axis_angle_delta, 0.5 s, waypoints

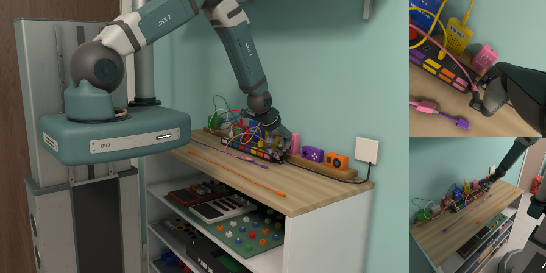R 50 603 23, -10 1 -100, 15 99 0, 2, tips 17 34 107, 18 57 108, 7 45 63. Base. Camera 813 -273 376, -78 58 -24, 60 80 1

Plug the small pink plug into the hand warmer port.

position: 0.1 0.0 -1.1; rotation: -0.11 -0.96 -0.26 0.1; gripper: 0.0; thumb: 0.0 0.2 -0.1; index: 0.0 -0.2 -0.1; middle: 0.0 -0.1 0.3
base: 0.0 0.0 0.0
